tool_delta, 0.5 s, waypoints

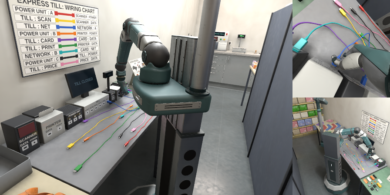R -186 499 1306, -49 84 25, 70 54 -46, 0, tips 49 53 112, 20 44 120, 5 37 70. Base. Camera 1343, 2 36 93, 100 -5 0

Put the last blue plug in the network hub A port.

R500498502500500500500t487499503i501507501m500501500
